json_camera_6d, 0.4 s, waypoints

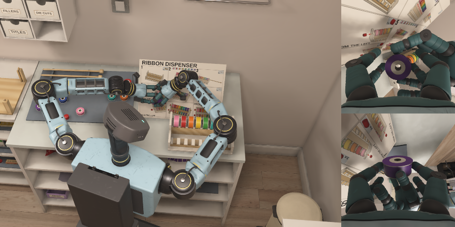R -73 -76 1819, -67 36 65, -21 75 -63, 54, tips 19 -36 131, 19 34 132, -19 42 131, -19 -42 131. L -69 -83 1833, 77 18 61, 64 -25 -73, 70, tips 18 43 131, 19 -43 131, -19 -34 131, -19 35 131. Base. Camera 1544, 2 -63 -77
{"right": {"position": [-0.073, -0.076, 1.819], "rotation": [0.710, 0.558, 0.429, -0.208, 0.749, -0.629], "gripper": 0.054, "thumb": [0.019, -0.036, 0.131], "index": [0.019, 0.034, 0.132], "middle": [-0.019, 0.042, 0.131], "ring": [-0.019, -0.042, 0.131]}, "left": {"position": [-0.069, -0.083, 1.833], "rotation": [-0.017, -0.952, 0.305, 0.639, -0.245, -0.729], "gripper": 0.070, "thumb": [0.018, 0.043, 0.131], "index": [0.019, -0.043, 0.131], "middle": [-0.019, -0.034, 0.131], "ring": [-0.019, 0.035, 0.131]}, "base": [0.000, 0.000, 0.000]}

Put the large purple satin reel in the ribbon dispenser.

{"right": {"position": [-0.073, -0.076, 1.820], "rotation": [0.711, 0.557, 0.430, -0.208, 0.750, -0.628], "gripper": 0.038, "thumb": [0.019, -0.026, 0.130], "index": [0.019, 0.022, 0.130], "middle": [-0.019, 0.042, 0.131], "ring": [-0.019, -0.042, 0.131]}, "left": {"position": [-0.069, -0.082, 1.833], "rotation": [-0.017, -0.952, 0.307, 0.639, -0.246, -0.729], "gripper": 0.067, "thumb": [0.018, 0.041, 0.131], "index": [0.019, -0.042, 0.131], "middle": [-0.019, -0.036, 0.132], "ring": [-0.019, 0.036, 0.131]}, "base": [0.000, 0.000, 0.000]}
